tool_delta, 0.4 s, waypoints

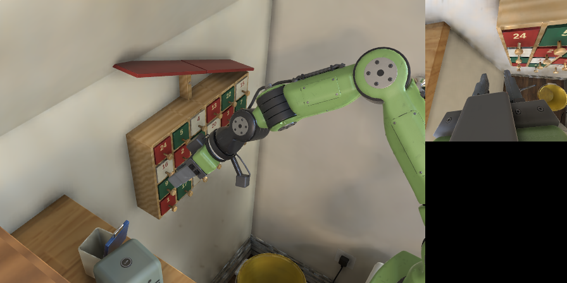R -73 700 714, -67 74 11, 35 17 92, 35. Camera 1846, 0 64 77, 100 0 0

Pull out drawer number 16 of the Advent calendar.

R485546512478498521500
